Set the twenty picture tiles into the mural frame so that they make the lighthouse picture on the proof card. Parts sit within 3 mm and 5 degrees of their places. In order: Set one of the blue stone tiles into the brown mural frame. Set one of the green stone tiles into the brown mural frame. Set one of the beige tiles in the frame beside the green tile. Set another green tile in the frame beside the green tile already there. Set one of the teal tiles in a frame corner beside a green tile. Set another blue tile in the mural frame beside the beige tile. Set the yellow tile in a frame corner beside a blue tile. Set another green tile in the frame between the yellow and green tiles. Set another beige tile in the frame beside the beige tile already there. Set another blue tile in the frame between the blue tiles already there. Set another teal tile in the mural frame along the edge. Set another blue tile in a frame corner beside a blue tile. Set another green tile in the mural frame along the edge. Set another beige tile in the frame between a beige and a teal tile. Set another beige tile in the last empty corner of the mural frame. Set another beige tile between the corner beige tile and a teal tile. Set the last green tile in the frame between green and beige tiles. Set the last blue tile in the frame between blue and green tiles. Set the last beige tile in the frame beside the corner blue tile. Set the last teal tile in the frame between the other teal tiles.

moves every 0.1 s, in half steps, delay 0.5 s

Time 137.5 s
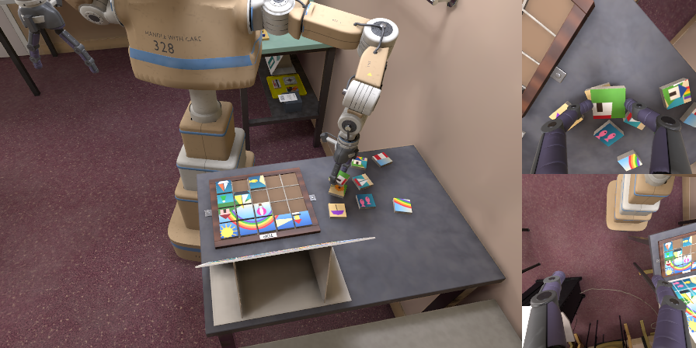C548 R382606434500600500599500485126t500426646i500574647e357541484 L561700423502600502567497574045t500531646i500469646e580610465

L468504496500518500500
L484500500
L494498502501502502500
hold
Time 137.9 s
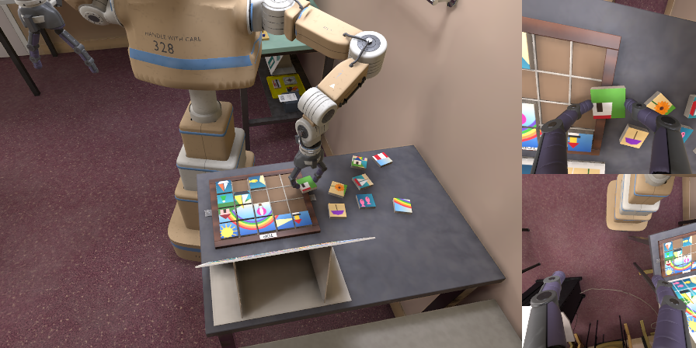C548 R382606434500600500599500485126t500426646i500574647e357541484 L535702418504600501595496532045t500531646i500469646e569609448

hold
L498504501
L498512501
L499514502
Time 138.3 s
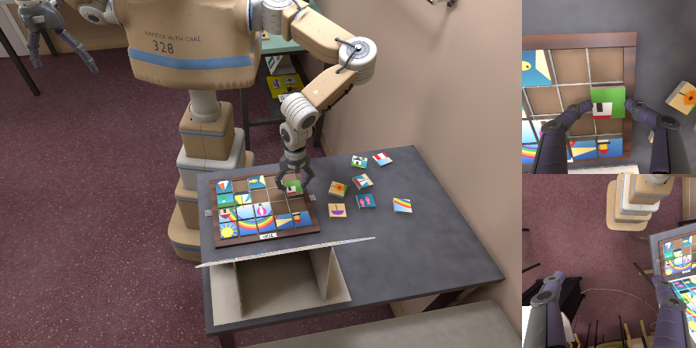C548 R382606434500600500599500485126t500426646i500574647e357541484 L527704416504600501599496517045t500531646i500469646e563610443

L499510502
L498504501
L499500502
L499498502
